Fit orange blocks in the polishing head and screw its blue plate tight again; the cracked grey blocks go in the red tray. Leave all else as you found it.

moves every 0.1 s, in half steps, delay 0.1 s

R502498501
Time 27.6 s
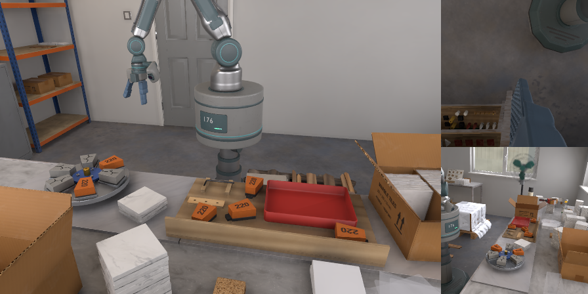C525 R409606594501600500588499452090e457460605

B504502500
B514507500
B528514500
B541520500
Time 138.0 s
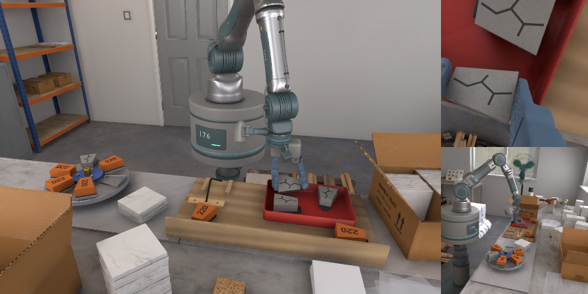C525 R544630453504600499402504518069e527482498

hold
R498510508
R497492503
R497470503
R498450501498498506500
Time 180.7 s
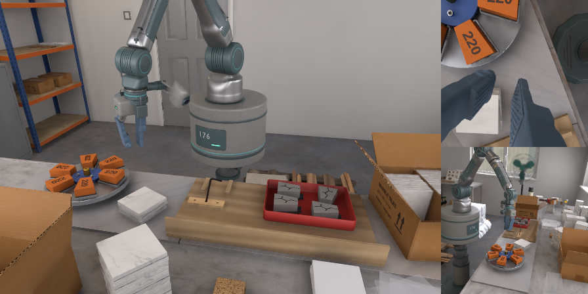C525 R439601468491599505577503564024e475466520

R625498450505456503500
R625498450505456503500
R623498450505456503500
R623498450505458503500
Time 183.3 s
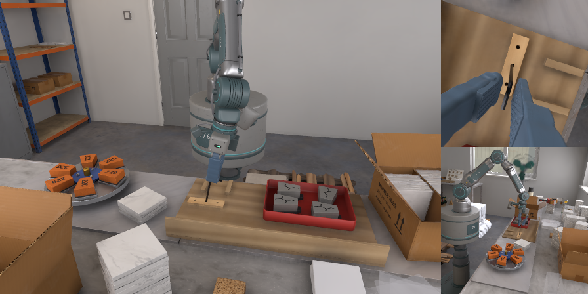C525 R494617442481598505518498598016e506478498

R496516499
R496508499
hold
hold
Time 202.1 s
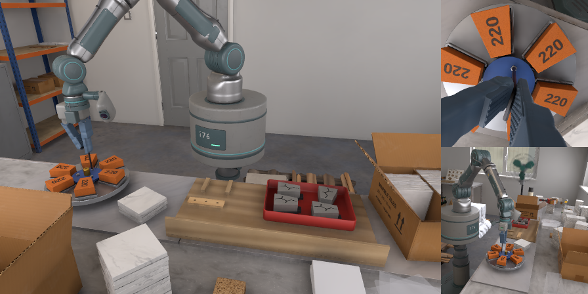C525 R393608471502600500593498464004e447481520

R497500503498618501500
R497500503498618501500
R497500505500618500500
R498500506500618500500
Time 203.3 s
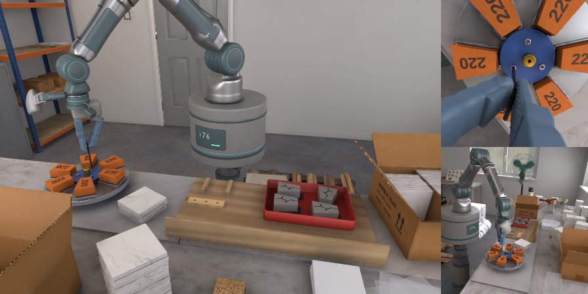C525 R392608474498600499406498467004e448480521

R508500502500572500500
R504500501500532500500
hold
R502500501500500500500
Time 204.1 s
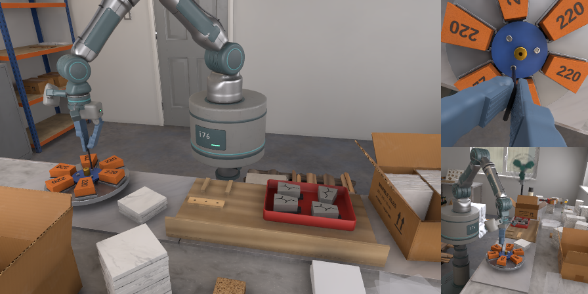C525 R393608475498600501400498509004e448480521

R502480501500470500500
R500480500500436500500
R499490498500408500500
R497496497499400502500
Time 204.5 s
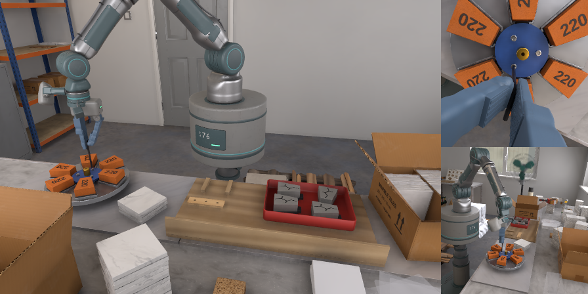C525 R393605474498600500402499479004e449479522

R499498498499400502500
R501496498499400502500
R501498496500420500500
R502504499500458500500
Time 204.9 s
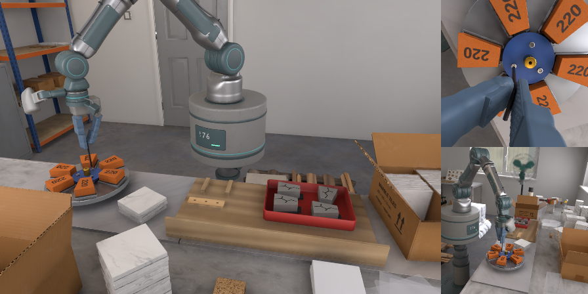C525 R392605474498600499432498427004e449479522

R502508501
R502508501
R502506501500500500500
R502506501
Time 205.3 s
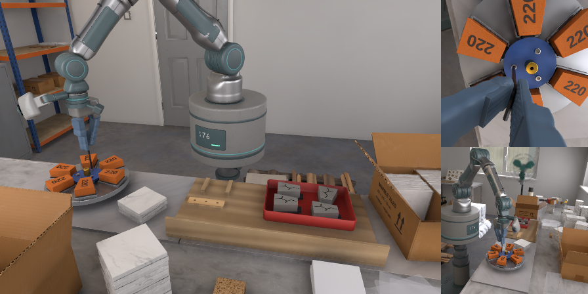C525 R392607473499600499447498415004e448480522

R502504501
hold
hold
R503500503500526500500
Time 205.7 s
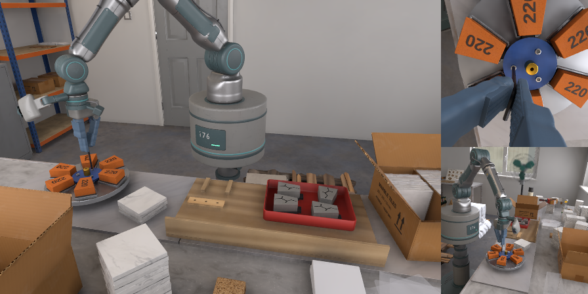C525 R392608473499600499447498415004e447480521

R505500505500554500500
R505500505500570500500
R505500503500570500500
R505500503500570500500
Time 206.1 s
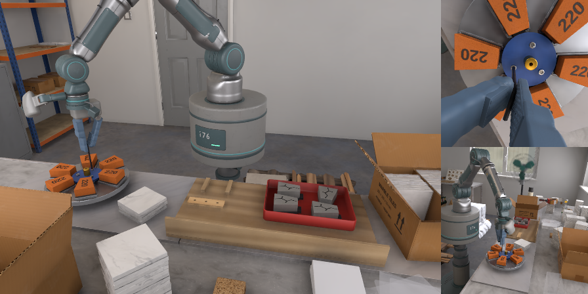C525 R392608474499600499418498443004e447480521

R505500503500566500500
R505500503499544502500
R504500501499520502500
R504500501
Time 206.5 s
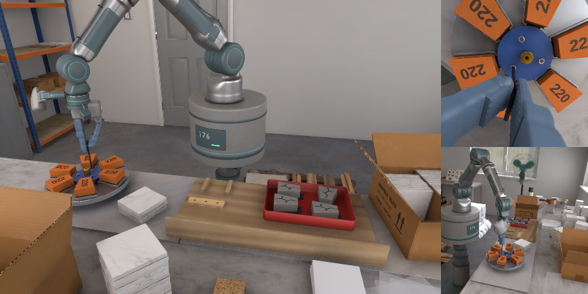C525 R393608474498600500405498470004e448480521

hold
R504500501500502500500
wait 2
R506500502500530500500
R505500503500552500500
R506500502500548500500
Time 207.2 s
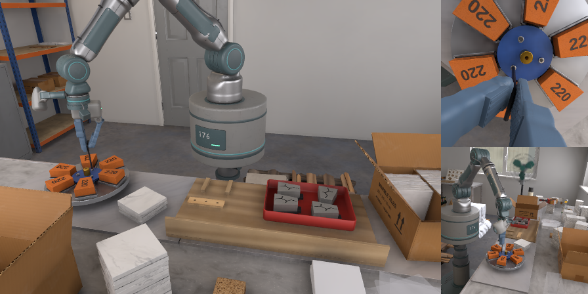C525 R393608474498600500403498476004e448480521

R504500501500528500500
R504500501
hold
hold
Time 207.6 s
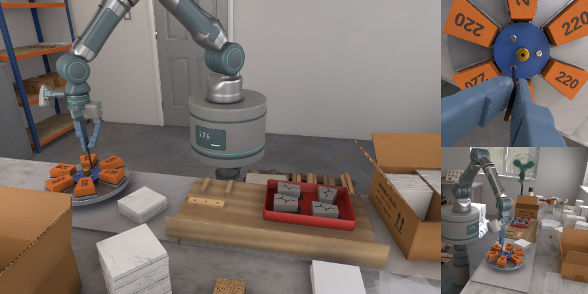C525 R393608475499600501400499497004e448480521

R502492501499492502500
R502484501499476502500
R500476500499440502500
R501474498500406500500
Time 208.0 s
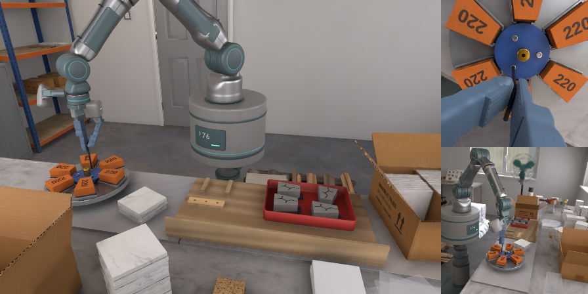C525 R393607474498600500401498486004e448479522

R497478495500386500500
R496480493500384500500
R496482491500384500500
R497484489499384502500
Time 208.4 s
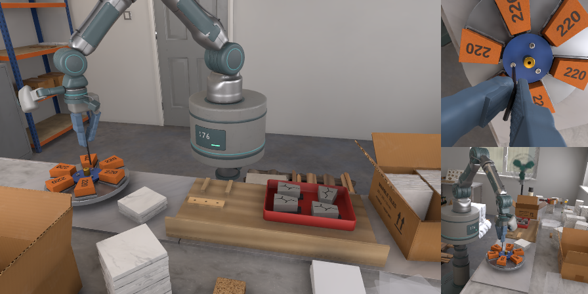C525 R392602473499600499447498415004e449478523

R495488486500384500500
R496492484500384500500
R494496482500384500500
R496498482500382500500
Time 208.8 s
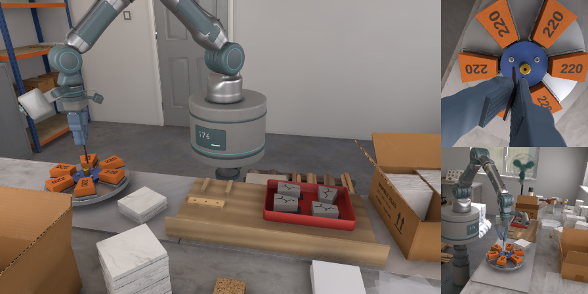C525 R390601470500600498525498403004e448479522

R496496482500382500500
R496496482500384500500
R496496482500384500500
R496498484502384501500
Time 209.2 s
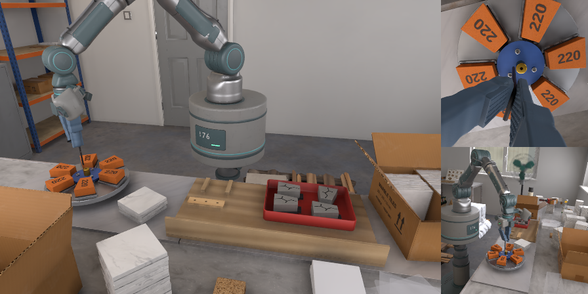C525 R389601466502600498587498451004e447482520

R495496486502382501500
R498498491502382501500
R500498494500384500500
R499498496500384500500
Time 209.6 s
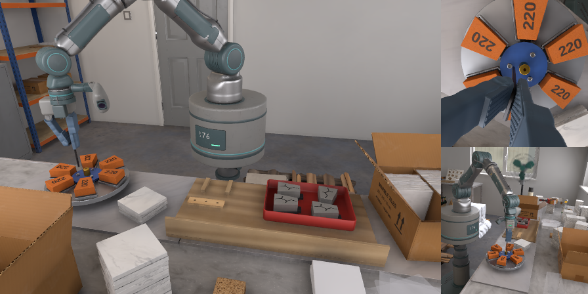C525 R388601464502600500595498530004e446484518

R498498499502384501500
R501500502501382502500
R503498505501382502500
R502498507501384502500
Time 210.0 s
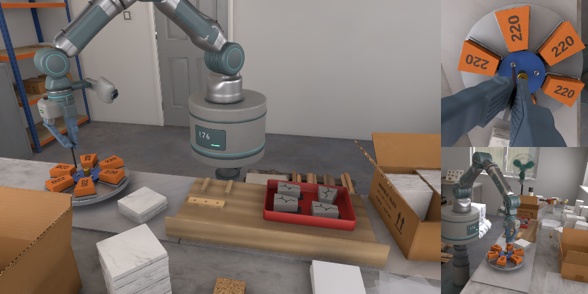C525 R387601464501600501543498590004e446485517

R500498506502384501500
R500500506502390501500
R501498504502428501500
R503498503499470502500
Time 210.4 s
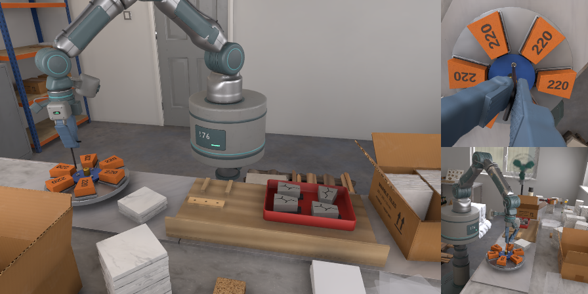C525 R387602465500600503474498597004e446485517

hold
hold
R502496501500500500500
R500504500
R500516500
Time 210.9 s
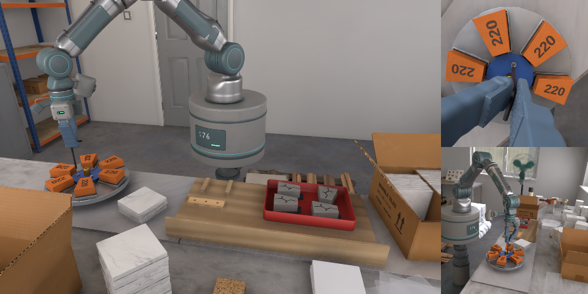C525 R387602465500600502472498596004e446484517

R500522500
R502518501
R505512503
R507508504
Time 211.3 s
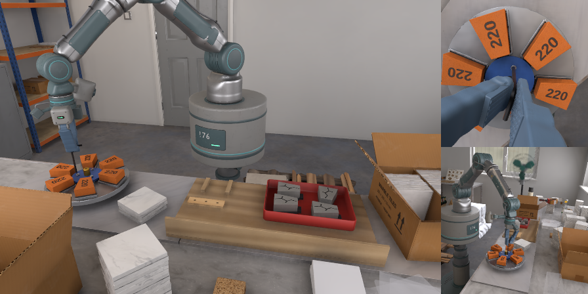C525 R387606464500600502472498596004e445486516

R505506503
R504506501
R502506501
hold
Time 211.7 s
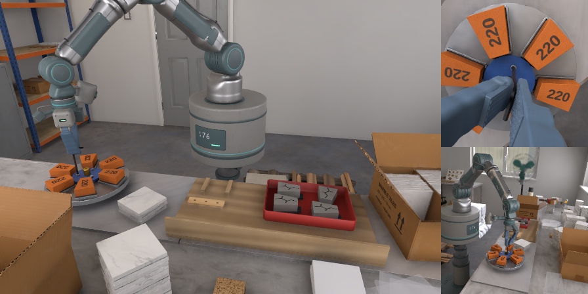C525 R387608465500600502472498596004e445487516

hold
R502500499500526500500
R504500499498556499500
R503500497498588499500
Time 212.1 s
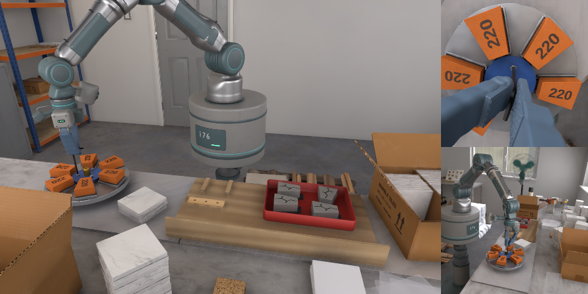C525 R387608465500600502483498598004e444487516

R503500495498606499500
R502500494499616498500
R502500494498618499500
R501500496498618499500
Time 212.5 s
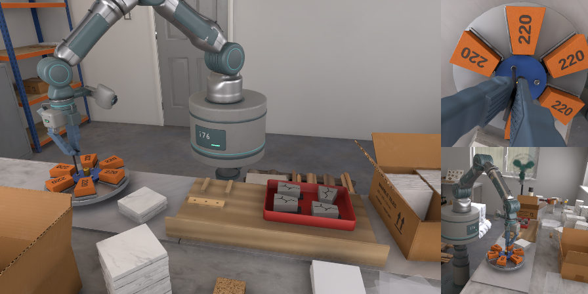C525 R387608463502600501552498585004e444488515

R499500496498618499500
R499500496498618499500
R497500497498618499500
R496500499498618499500
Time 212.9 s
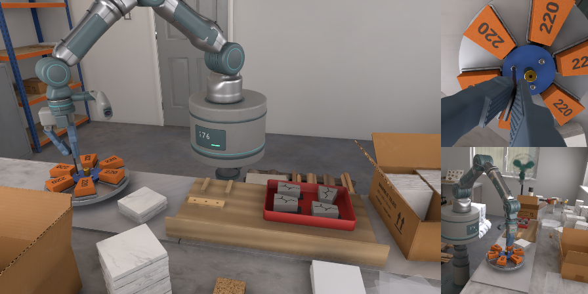C525 R386608462502600500599498511004e443489515

R496500499496620499500
R496500501498620501500
R497500503498618501500
R497500503498618501500
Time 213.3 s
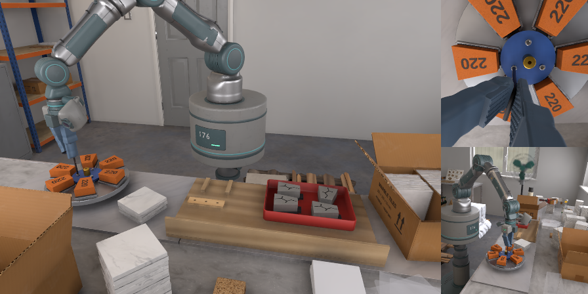C525 R385608462501600499576498435004e443489516

R497500505498618501500
R498500506500618500500
R500500506500618500500
R500500506500618500500
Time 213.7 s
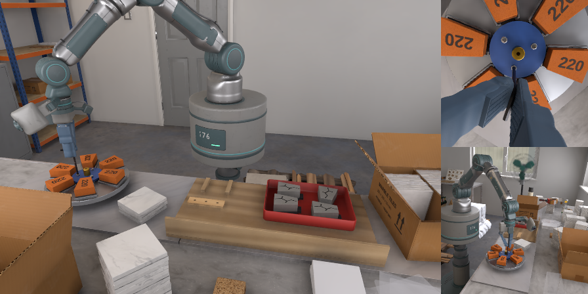C525 R384608463500600498505498400004e443488516

R502500509499618502500
R504500507499618502500
R506500508499618502500
R507500506500618500500
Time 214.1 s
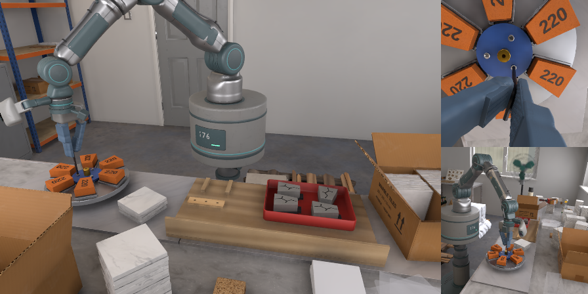C525 R384608465498600499431498428004e444487517

R507500506498618499500
R509500504498618499500
R509500504500612500500
R508500502501574498500
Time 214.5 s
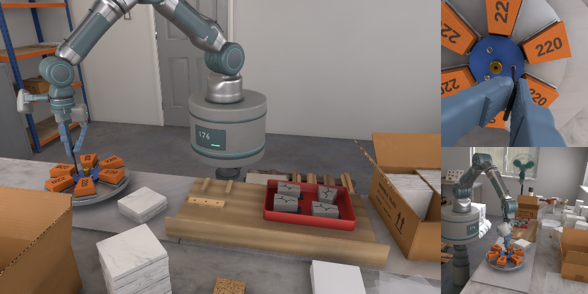C525 R385608465498600500400498491004e444487517

hold
hold
hold
R504492501499494502500
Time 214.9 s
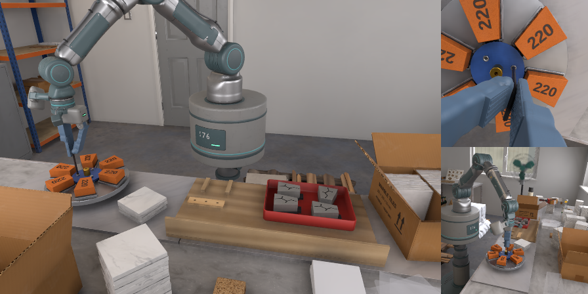C525 R385608465499600501401499513004e444487516

R502482501501484502500
R500478500502452501500
R499484498500420500500
R498494499500402500500
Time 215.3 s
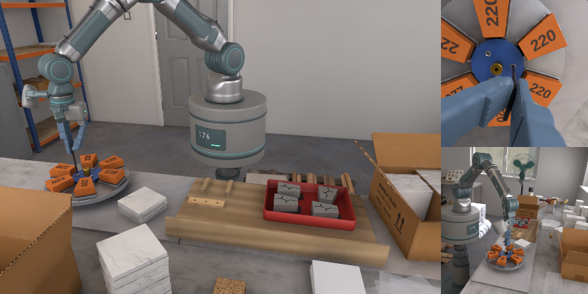C525 R385605465498600501402498482004e445486517

R499496498499400502500
R501496498499400502500
R501496496500406500500
R501502498500440500500
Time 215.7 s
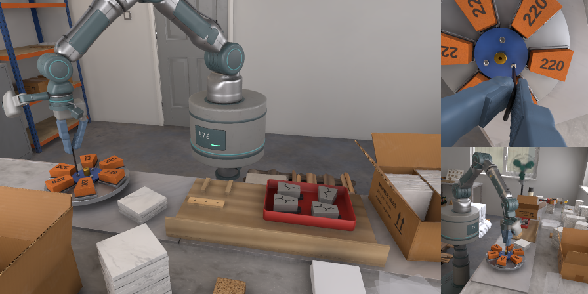C525 R384605465498600499435498424004e444486517

R501506498500476500500
R502508501
R504506501
R504506501500498500500
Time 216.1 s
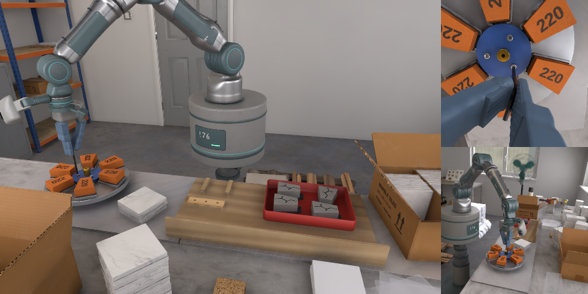C525 R384607464498600499443498418004e444487517

R504506501
hold
hold
R503500503500528500500
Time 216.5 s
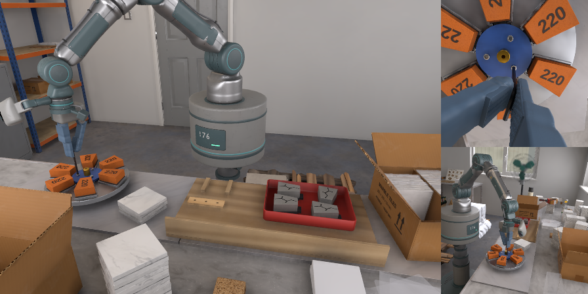C525 R384608464498600499444498417004e444487517

R503500503500554500500
R505500505500570500500
R505500503500570500500
R505500503500572500500
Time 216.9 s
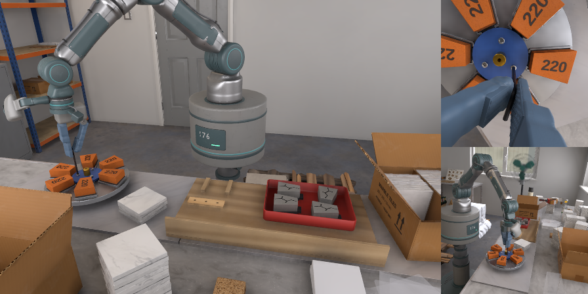C525 R384608465498600500416498446004e444487517

R505500503500568500500
R505500503500544500500
R503500503500520500500
hold
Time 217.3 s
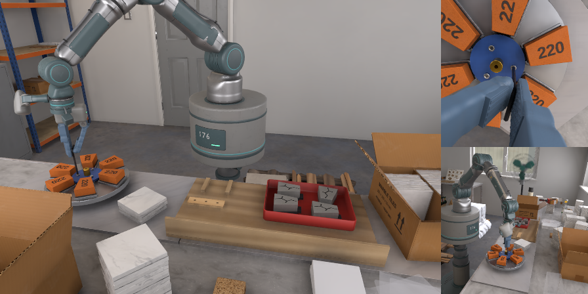C525 R385608465498600501403499474004e444487516

hold
R506500502499530502500
R506500502499552502500
R506500502500548500500
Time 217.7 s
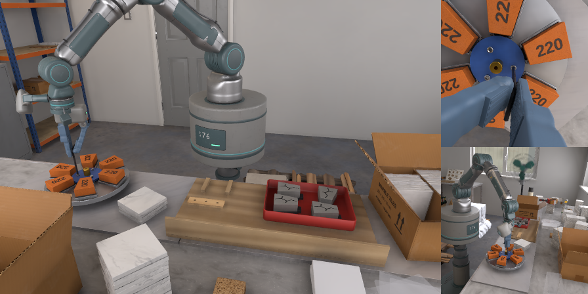C525 R385608465498600501400498490004e444487516

R504500501500528500500
hold
hold
hold
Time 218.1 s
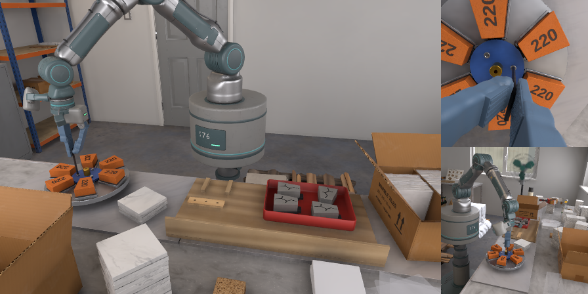C525 R385608465498600501400498501004e444487516

R504488501500494500500
R506478502500482500500
R517462498499476502500
R537454493498474501500
R570472485500452500500
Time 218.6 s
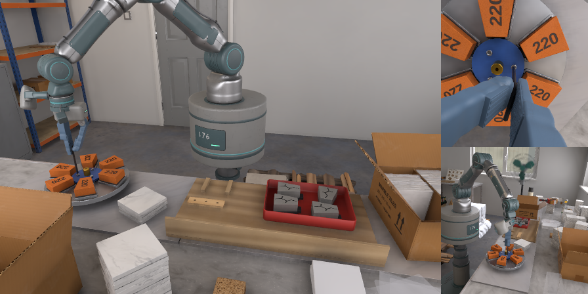C525 R386605465498600501400498491004e446485517

R597488478500426500500
R612498474502410501500
R614496474500406500500
R614498474501406498500
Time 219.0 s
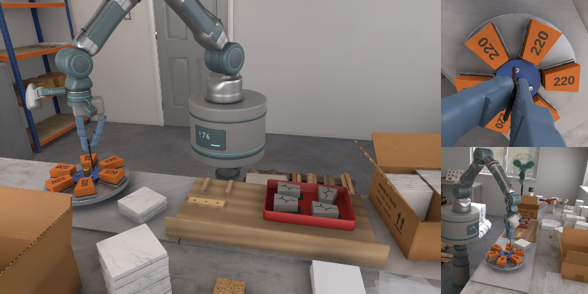C525 R405602460497600500419498442004e458476516

R614498474501406498500
R614498474501408498500
R614498474501408498500
R614498474501406498500
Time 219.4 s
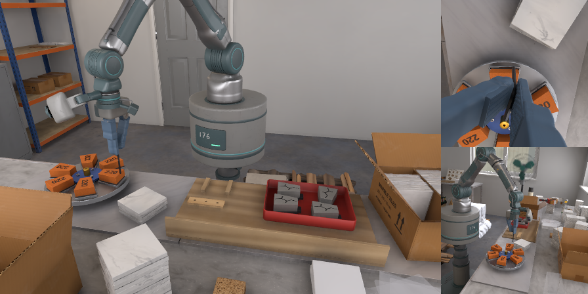C525 R425602455498600499463498407004e466473515

R616498475501406498500
R614496474499406498500
R614496474499408498500
R614498476501408498500
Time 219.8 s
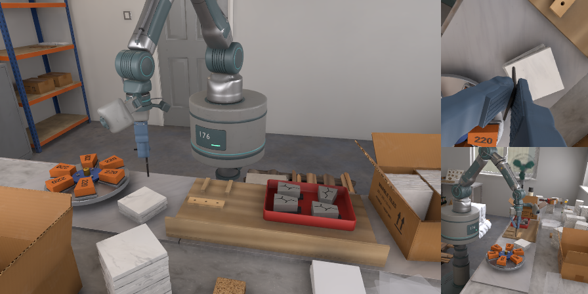C525 R450601449499600498536498407004e480469512

R614498474501406498500
R612498474501406498500
R612500476501410498500
R603518478501422498500
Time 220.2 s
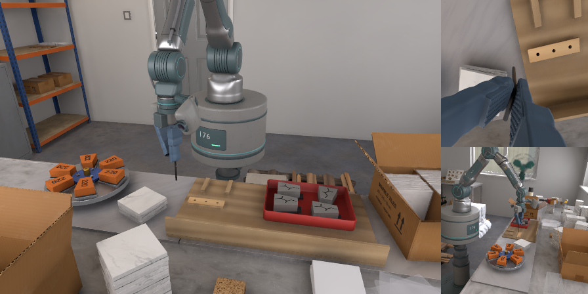C525 R473602443500600498585499447004e490469510

R590536480499438498500
R561550487499464498500
R535546493
R513530499501498498500
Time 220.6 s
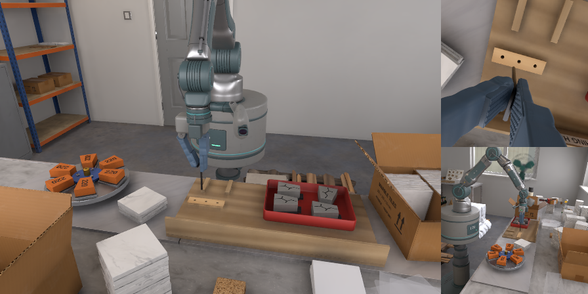C525 R489609440501600499598498482004e496474503

hold
hold
R499496504
hold
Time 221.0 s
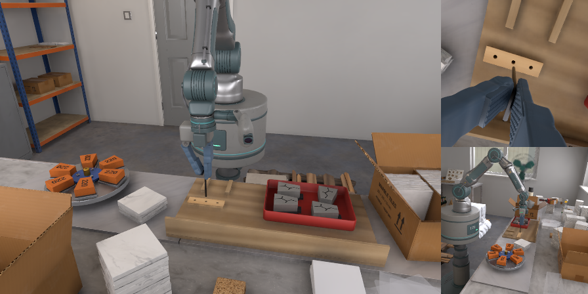C525 R490612439502600499598498482004e496475502

hold
hold
R497498503
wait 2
R499496504
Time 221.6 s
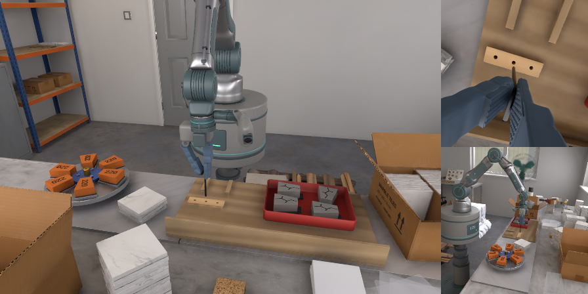C525 R490612439502600499598498482004e496475502

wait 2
R500512508
R501524513498498501500
R501526511
R501514504
